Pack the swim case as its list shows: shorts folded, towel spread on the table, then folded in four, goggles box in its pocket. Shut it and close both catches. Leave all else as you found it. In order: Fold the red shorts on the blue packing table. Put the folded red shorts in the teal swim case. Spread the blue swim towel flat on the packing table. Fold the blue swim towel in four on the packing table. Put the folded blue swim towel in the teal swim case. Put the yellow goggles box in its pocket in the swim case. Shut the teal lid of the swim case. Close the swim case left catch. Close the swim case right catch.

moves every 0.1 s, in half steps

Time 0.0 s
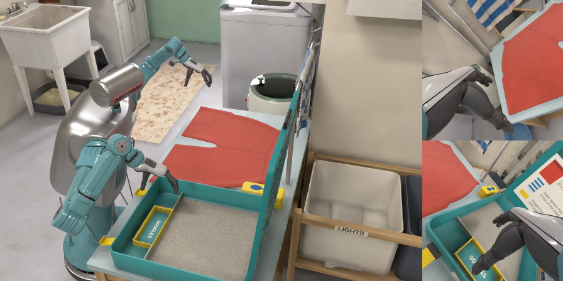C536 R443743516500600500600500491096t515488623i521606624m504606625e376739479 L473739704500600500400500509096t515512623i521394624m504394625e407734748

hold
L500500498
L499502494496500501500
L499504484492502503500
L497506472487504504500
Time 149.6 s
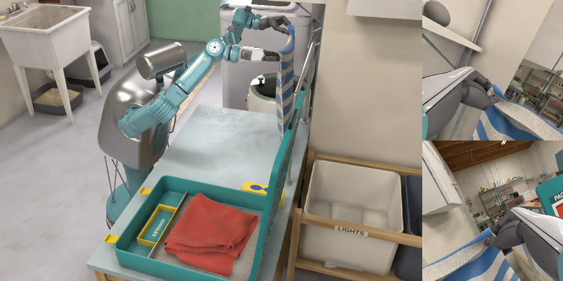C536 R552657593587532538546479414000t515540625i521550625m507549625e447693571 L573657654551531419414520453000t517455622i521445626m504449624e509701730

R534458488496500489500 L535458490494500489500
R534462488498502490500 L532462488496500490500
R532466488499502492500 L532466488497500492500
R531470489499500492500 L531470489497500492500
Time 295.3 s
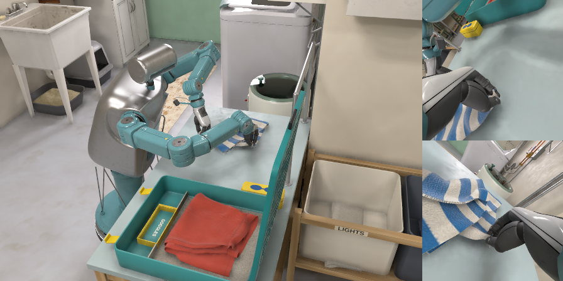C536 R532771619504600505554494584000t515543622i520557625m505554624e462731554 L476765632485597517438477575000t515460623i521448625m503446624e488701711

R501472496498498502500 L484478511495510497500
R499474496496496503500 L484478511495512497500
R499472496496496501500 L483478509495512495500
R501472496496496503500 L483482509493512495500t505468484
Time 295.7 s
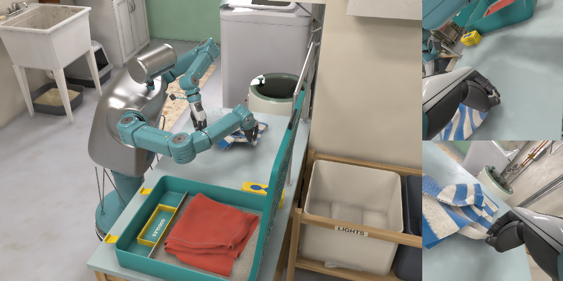C536 R532765618502600503552496585000t515543622i521557625m505554624e462729555 L473760634490598514443483581000t515460623i521448625m503446624e488699715

R501474496496496503500 L485484509493510497500
R501476496496496503500 L487486508493510497500i498522489
R501478494496496501500 L487490508495510497500m502512494
R501480494496498501500 L487492508495508497500t504468483
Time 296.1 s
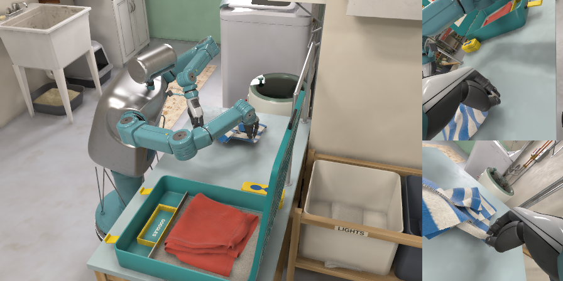C536 R532760617500600501549499587000t515543622i521557625m505554624e463726557 L470758635494599511449488585000t516459623i521448625m505446625e487699719

R501484496498498502500 L489496506498508498500i498523488m501512494
R503486495498498500500 L493498505498506498500t504468483
L494500503
hold
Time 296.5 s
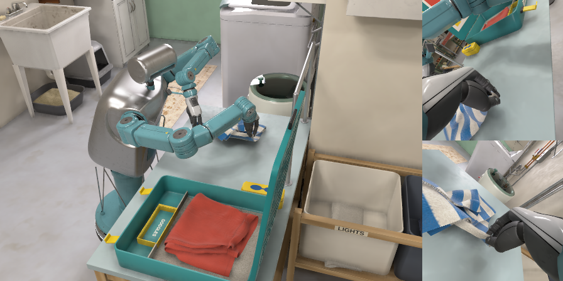C536 R532758617500600499548501588000t515543622i521557625m505554624e464725558 L469757636496600509452490587000t515459623i521448625m504446625e487699721

R504500497500500500500 L496502501500500502500
hold
hold
hold
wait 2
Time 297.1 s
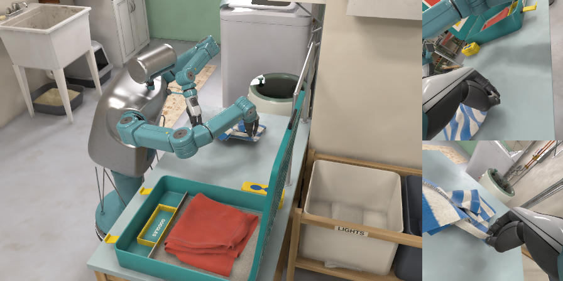C536 R532758617499600500548501588000t515543622i521557625m505554624e464725558 L469757636496600509452490587000t515459623i520448625m504446625e488699721

R500486500 L504488497
R498470500502502498500e494480499 L511472496500500502500
R499458496503502491500 L513460496496504503500
R503454491504500487500 L515456493490508502500
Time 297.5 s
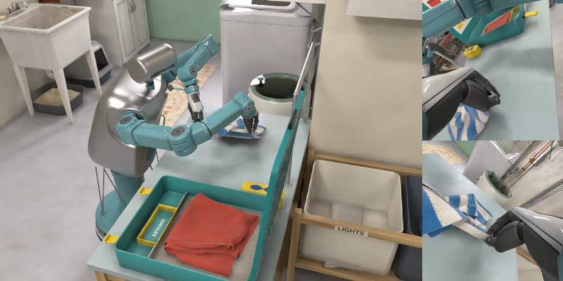C536 R532751616503600501549498587000t515543622i521557625m505554624e463722558 L471751635495600507454491588000t515459623i521448625m504446625e487698722

R508450486504500487500 L515452491488508500500
R511446484506500487500 L516448489488508500500
R513442480505498485500 L514444487488510500500e498498513
R512442478505498485500 L514442487488510500500e496494511
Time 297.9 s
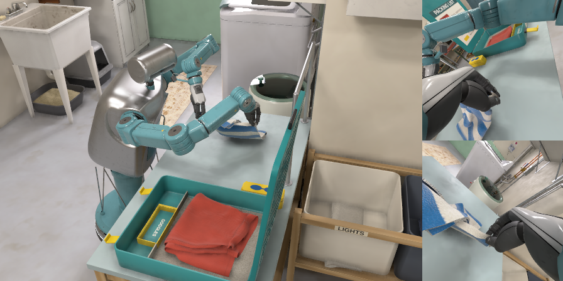C536 R535740613513599505547489588000t515543622i521557625m505554624e461719556 L475739633495600498460499592000t515459623i521448625m504446625e488699726

R513440480504500487500 L512440488487508498500
R511438482504500487500 L510440488487508498500
R510436486505498485500 L507438493486510500500
R507436491505500485500 L505438495486510500500
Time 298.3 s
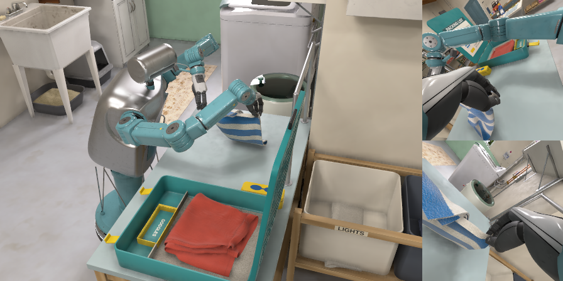C536 R537726609523597509545481587000t515543622i521557625m505554624e460716556 L477726630495599489466509594000t515459623i521448625m504446625e487698727

R501436496504504485500e490476500 L502436500486510498500
R498434498504508485500e483470495 L498434502484508499500
R498432498505510485500 L499432504484508499500
R498430500505510485500 L498430502484508499500e494492511
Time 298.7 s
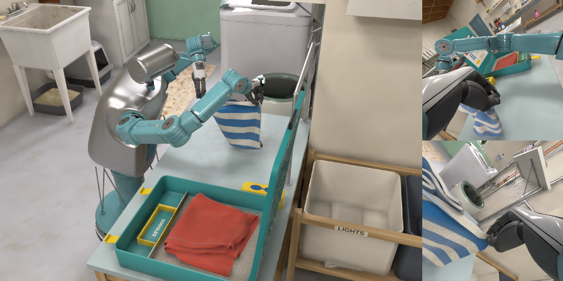C536 R537712609534593510548474584000t515543622i521557625m505554624e457711556 L477712630495597478472520594000t515459623i521448625m504446625e487698730

R498428500505510483500 L500428502484510499500e493492509
R498428500505510483500 L500426502481510497500
R498428498505510485500 L500428502481508497500
R500428500505510485500 L498430502484508499500
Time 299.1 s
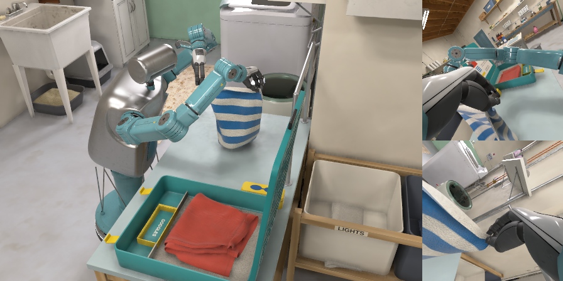C536 R537696609545589511550465579000t515543622i521557625m505554624e455705557 L477697630495594466478532592000t515459623i521448625m504446625e486697731

R498430500505510483500 L499430504484508499500
R498438500503508483500e487474506 L498436502484508499500
R500462500502506489500 L500460500489506498500
L500486500496502499500
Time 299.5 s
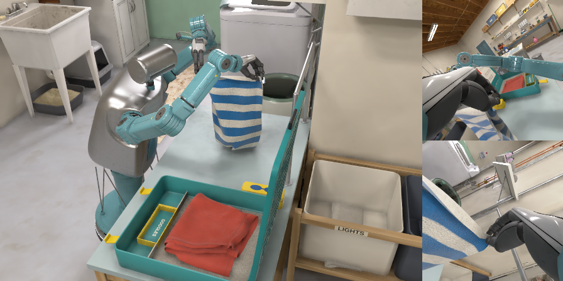C536 R537686609554584510551458575000t515543622i521557625m505554624e453700559 L477686630494591458483541590000t515459623i520448625m504446625e485696730

R502500500
hold
hold
hold
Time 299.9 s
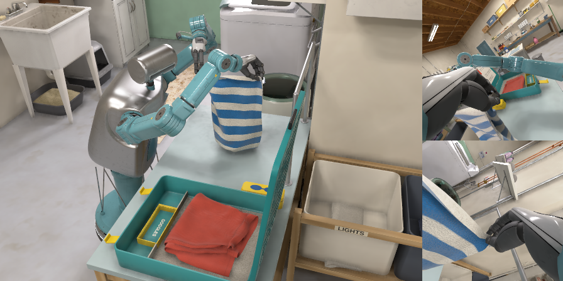C536 R537686609554584510551458575000t515543622i521557625m505554624e453700559 L477686630494590458483541590000t515459623i520448625m504446625e485696730

hold
hold
hold
hold
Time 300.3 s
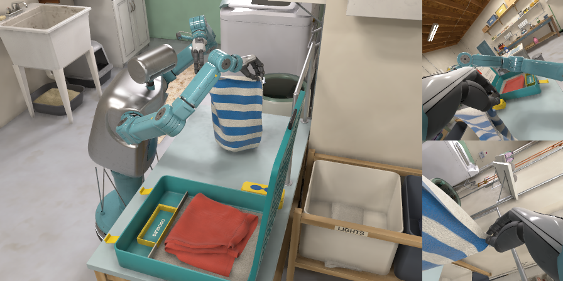C536 R537686609554584510551458575000t515543622i521557625m505554624e453700559 L477686630494590458483541590000t515459623i520448625m504446625e485696730

hold
hold
hold
R500480500501502496500 L498480500494502499500
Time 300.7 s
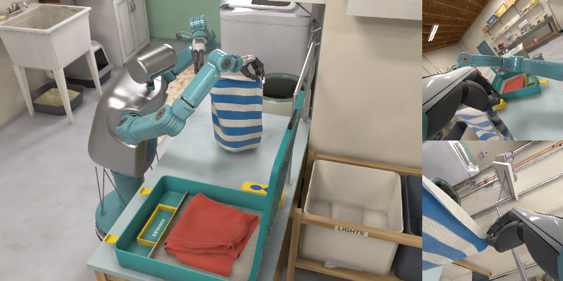C536 R537686609554584510551458575000t515543622i521557625m505554624e453700559 L477686630494590457483541590000t515459623i520448625m504446625e485696730

R498460500505506491500 L498458502490504500500e494490499
R496448501504508489500 L498448502486504498500e492488501
R498448500504508489500 L498448502486502498500
R500448500504508489500 L500448502486502498500
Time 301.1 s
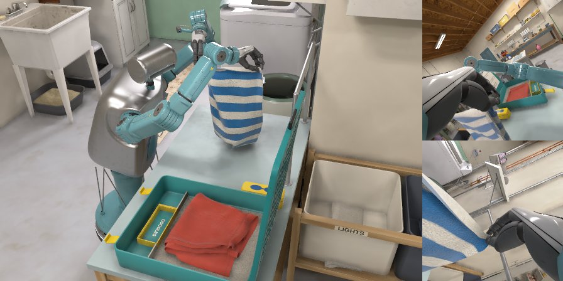C536 R537675609560579510551452571000t515543622i521557625m505554624e452697561 L477675630494586449485550585000t515459623i520448625m504446625e484694730

R500448500504508489500 L500446502486504498500
R498446500506508489500 L498446502486504498500
R498446500506508489500 L498446502486504498500
R498446500504508489500 L498446502487502498500
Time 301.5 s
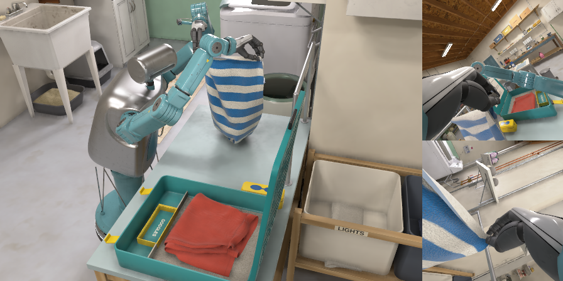C536 R536663609567574509551446566000t515543622i521557625m505554624e451693564 L477663630494580441488559580000t515459623i520448625m504446625e483692727

R498444500504510489500 L500444502487502498500
R500444500504510489500 L498444502489502498500
R500444502504510487500e490472526 L498444500489502498500
R500444500504510487500e488472526 L500442500487502498500
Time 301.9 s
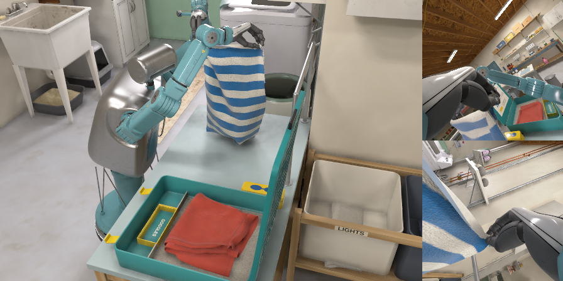C536 R536651609573568507551440561000t515543622i521557625m505555624e449687570 L477651630494575435490565576000t515459623i520448625m504446625e480689724

R498442500504508487500m500490495 L500440500488502500500
R500442500504508487500 L498440502488502500500
R500444500504508489500 L498444502489502498500
R500464500503506493500 L498464500
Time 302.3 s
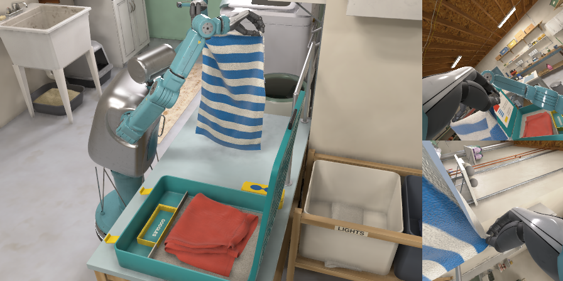C536 R536639609578562505550434557000t515543622i521557625m504555624e448682577 L477639631493570429492570571000t515459623i520448625m504446625e476685719

L498486500e490490500
R504500499
hold
hold
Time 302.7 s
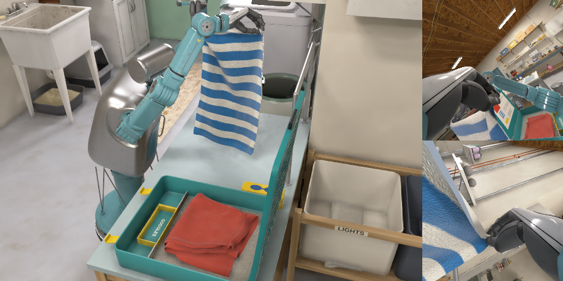C536 R536638609578562504550434556000t515543622i521557625m504555624e448681579 L477638630494570429492571570000t515459623i520448625m504446625e475683719

hold
hold
hold
hold
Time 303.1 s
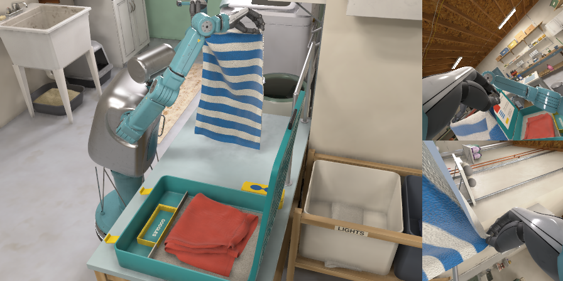C536 R536638609578562504549434556000t515543622i521557625m504555624e448681579 L477638630494570429492571570000t515459623i520448625m504446625e475683719

hold
hold
hold
hold
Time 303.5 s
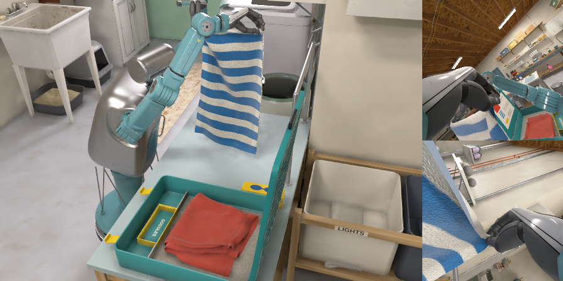C536 R536638609578562504549434556000t515543622i521557625m504555624e448681579 L477638630494570429492571570000t515459623i520448625m504446625e475683719

hold
hold
hold
hold
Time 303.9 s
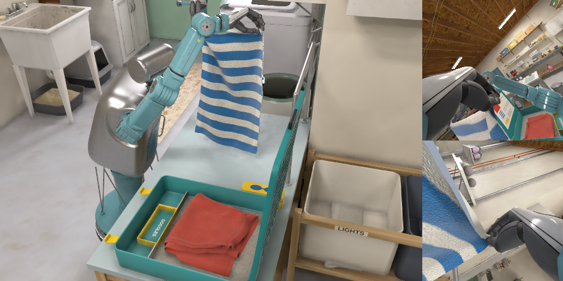C536 R536638609578562504549434556000t515543622i521557625m504555624e448681579 L477638630494570429492571570000t515459623i520448625m504446625e475683719

hold
hold
hold
hold
